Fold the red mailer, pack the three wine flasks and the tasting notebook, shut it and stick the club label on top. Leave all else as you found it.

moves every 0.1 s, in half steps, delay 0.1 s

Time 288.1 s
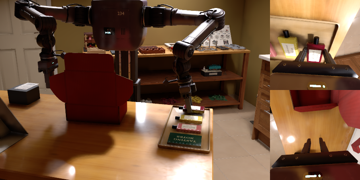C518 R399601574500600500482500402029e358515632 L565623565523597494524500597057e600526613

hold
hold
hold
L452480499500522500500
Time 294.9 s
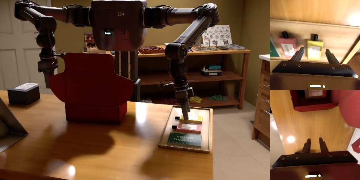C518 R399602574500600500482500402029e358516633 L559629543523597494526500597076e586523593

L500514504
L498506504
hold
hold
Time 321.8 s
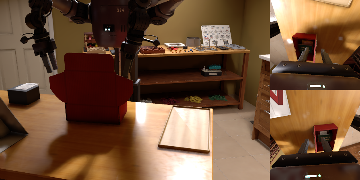C518 R412575548525597498518497598044e373488621 L492575533476597507482503402044e559487583

R502498502e503486486 Le493486489
Re505488488 L502498504e493488491
Re505492488 Le493492491
hold
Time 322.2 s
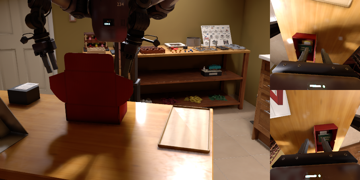C518 R412575548524597498518497598044e373485620 L492575533476597507482503402044e559484581

hold
R500498504
hold
hold
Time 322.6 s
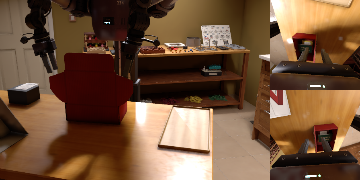C518 R412575548525597498518497598044e373485620 L492575533476597507482503402044e560484581

R502502502 L500500502
R506522496504500500500 L494522496502502498500e479524483
R511542493506500500500 L489544489504502498500e466540472
R513544493 L489548491504500498500
R510536497500500500460 L492536499502500500460
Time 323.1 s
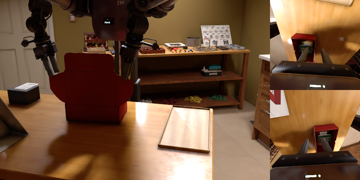C518 R413582546524597501519494598044e376488615 L490581532477597509481505402044e555489578

R506518504500500500460 L495518508500500500460
R503502508498500500460 L499502510498500500460
hold
R500498504500500500461
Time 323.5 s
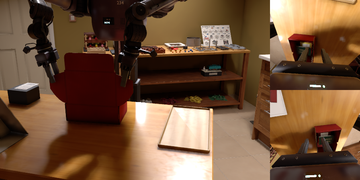C518 R415585546524597500518495598024e375490615 L489585532477597509481505402030e556491577

L500500500500500500471
R500500500
hold
R502500506500504500500 L502500504500494500500
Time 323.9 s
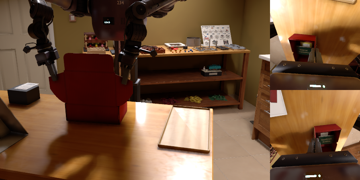C518 R415585546525597501519494598002e376490615 L489585532477597510481505402002e555491577

R505498516496526504500 L503500514496472498500
R510500529493554510500 L504500526492446493500
R517500539495578512500 L499502540491420491500
R523502544495596514500 L495502550491402489500
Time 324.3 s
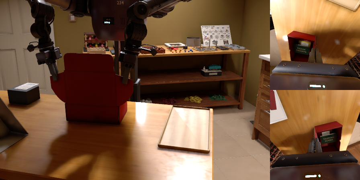C518 R416585550520598492546498589002e369491621 L489585535478597499510502400002e563493580

R531506542493602512500e498508500 L488506551493398491500
R535508539492600505500e507516486 L483510549492400497500
R536514535488596501500e507532478 L479516549490404505500
R538520533482592497500 L479522549487408511500
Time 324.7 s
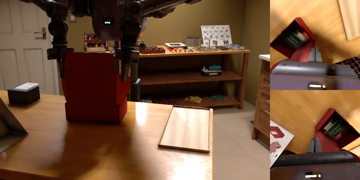C518 R422586558504597475595505532002e367496621 L487586545487597477577495436002e562495579

R536528537472580492500 L481530549481420519500
R529538538461564489500 L484540551470436524500
R521544538456542493500 L493548546464458524500
R512548535456520499500 L499552538461484517500
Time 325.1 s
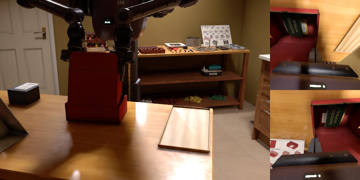C518 R429591566490586450597498477002e371503616 L483590555491585449599502487002e552501574

R506542526464504504500e524538472 L504548528467498510500
R503530518478498504500 L503536518480502505500
R501518510490498503518 L501526512492502501500
R499510508 L501516508500502500500
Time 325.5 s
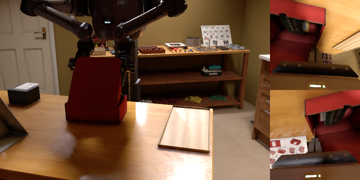C518 R430598570486569429597494475002e376510611 L484597560487568428599506488002e541510571

hold
L500510506
hold
hold
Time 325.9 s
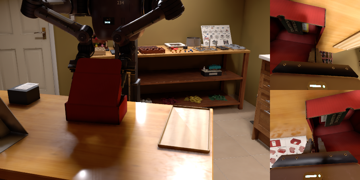C518 R430599571486569429597494475020e375510611 L484598560487567427599506488002e540510571

R504496504
R503490510500498502500
R504472522504496504500
R506448534508494503500e511460493
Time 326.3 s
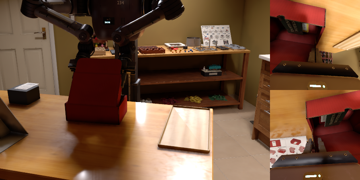C518 R430597573486570430597496476020e375510611 L484598560487567427599506488002e540510571

R498452534510496495520e482436523
R485476521513500481500e422454583
R477492508516500469500
R478492504517500463500
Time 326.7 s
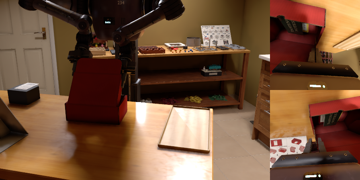C518 R429589578494577436597489477020e362501626 L484598560487567427599506487002e541510571

R482492503515500461500
R484492503517500459500
R484490503524500444500
R482486503531500426500e473544628
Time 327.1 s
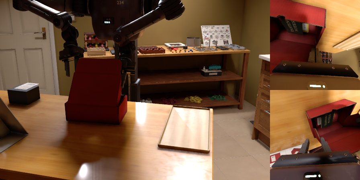C518 R425588579519583448589463474040e349506656 L484598560487567427599506488002e541510571

R486480505538502414500
R493472508542502409500
R508466505543502405500
R518462503543502401500
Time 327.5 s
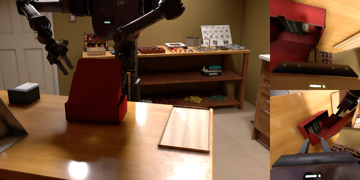C518 R422582580575560472543423452040e347512668 L484598560487567427599506488002e541510571

R522462504541500405500
R522468506536500416500
R522474506533500426500
R536482500523500451500
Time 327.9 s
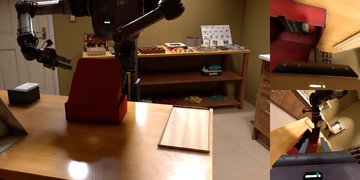C518 R425575580597514481497427432040e348520662 L484598560487568427599506488002e541510571

R559492494509500479460
R565496490
R555500492e504506472
R532500496
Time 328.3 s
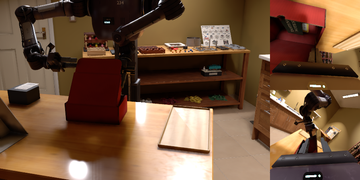C518 R436574579598500481486433427040e349524656 L484598560487568427599506488002e541510571

R514500499
hold
hold
hold
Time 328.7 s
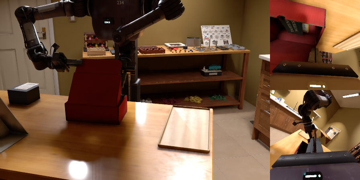C518 R439573578598500481486433428003e350524655 L484598560487567427599506488002e541510571

hold
hold
L500504504506500498518
hold
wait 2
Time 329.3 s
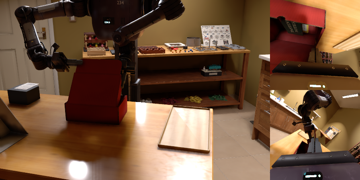C518 R439574578598499481485432428002e350524655 L484598560487568428599506488006e541510571

hold
hold
L503496508e498490500
L505490512500502500500e492484499
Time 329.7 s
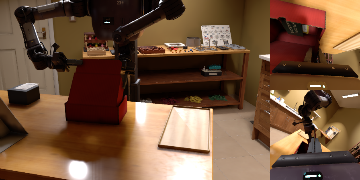C518 R439574578598499481485433427002e349524656 L483598560487570429599506488020e541509571

L507478521500504498500e482468501
L508456533504506494500e476442504
L518446533511506493500e499426512
L533460516521504493500e585442522
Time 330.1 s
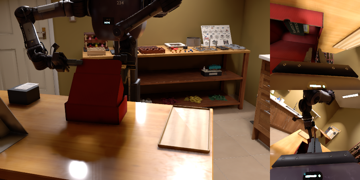C518 R439574578598499481486433427002e349525656 L485590566487572432599503484020e538498572

L542476495528504498500e650468538
R504500500502500502500 L545484487532504500500
L543484487532506500500
R504504504498500504500 L532476474532498502500
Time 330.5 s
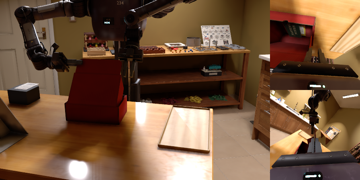C518 R439573578598499482486433427002e349524656 L495586564486586451598505482020e569493583

R503512512488500505500 L516462449534482502500
R505522518479500507500 L493460431532466502500
R506530524471500508500 L467474432528454502500e430468469
R506534526465500508500 L442496438524446504540e401480455
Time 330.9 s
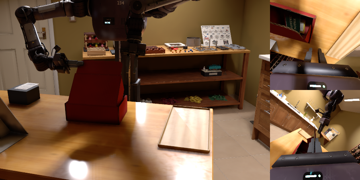C518 R440577582598500482488422438002e349525656 L493579551493595470599510507020e567489583

R504534524465500508500 L423516447523436510540e391508452
R505526518471500508500 L413538458525424510540
R503514508 L408552468528414508540
L405560481528406506536e365546477
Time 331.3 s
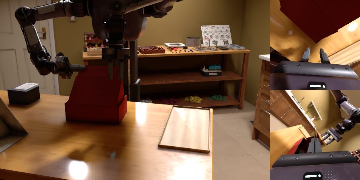C518 R440582586598500482491412454002e350525656 L474586540499599488579508561048e541495573

L406562490522398504500e368550491
L420558497514410501500e390560500
L443556506506436502500
R502506504486502505500 L470546506500464502500
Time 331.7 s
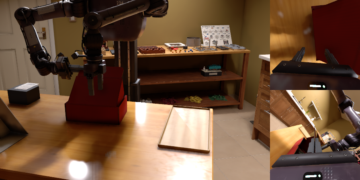C518 R440583586598500482491412454002e350526656 L456600539500600501525499597070e518506572

R503518508461502509500 L490536503498486500500
R503530508435502514500 L500524502498496500500
R504538504413502518500e510510467
R500540496402500521500 L502510500
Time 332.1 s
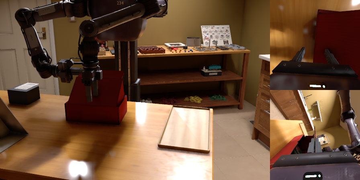C518 R441589588598500482499400496002e351527652 L454604540501600501518499598070e515510572

R499540486398500521500
R499538480398502521500 L502510500
R498532472400502519500
R498524470409502518500
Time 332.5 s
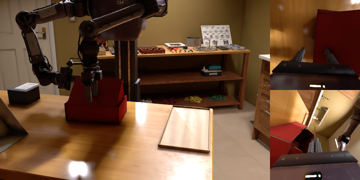C518 R440598585598500482512424564002e355532644 L454604539501600502518498598070e515509572

R498516474427502515500
R501502486465502508500
R505486508524500496500
R508472525571500487500 L502494500
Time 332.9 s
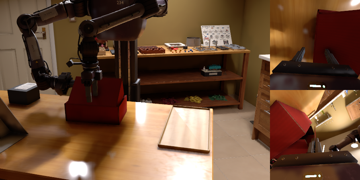C518 R439600582598500482514440578002e356533642 L454604539501600502518498598070e515509572

R508462527591502482500 L502460502
R506468522579502485500 L496424522e516446501
R505484512541500493500 L488408563e511416509
R504496506 L479422603e503414516
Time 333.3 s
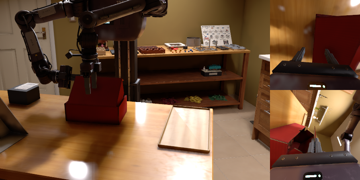C518 R440594586598500482507407537002e352530649 L452591546500600500519500598070e518498573

L480452623e499444514
L484484619502500500500e496482506
L489514599506500498500
L493534570508500499500
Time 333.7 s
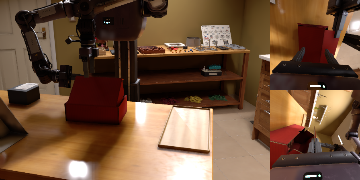C518 R440594586598500482507407536002e352530649 L447587572501600502519498598070e517492575

L498540536
R502500502500500500514 L503532514
L504516504
hold
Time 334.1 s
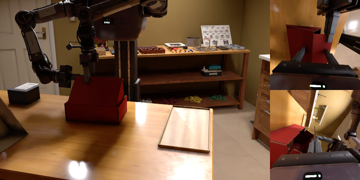C518 R440594587598500482507407536002e352530649 L447593575501600503519497598070e516496574

hold
hold
hold
hold
hold
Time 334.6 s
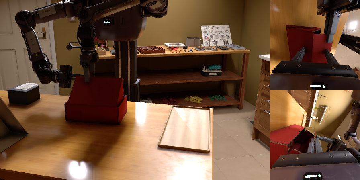C518 R440594586598500482507407536016e352530649 L447593575501600503519497598070e515496574

R486498505
R447498512498500502500
R427504507479498509500
R441516488442492522500
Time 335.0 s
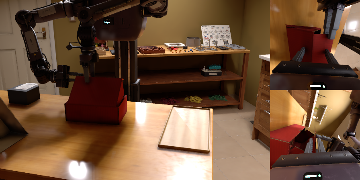C518 R430594588598501482509410542016e351528653 L447593575501600503519496598070e515496574

R466530468413488534500
R493544453405488538500e515504451
R513548453403488539500e517510457
R521546463403488539500e514508467
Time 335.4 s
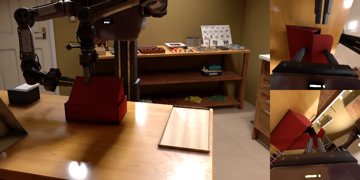C518 R426602580598514485520454586016e353527644 L447593575501600504519496598070e516496574

R518544477422490533500e511512479
R511546491461494517500e513526483 L504500502
R504536496
R500528502
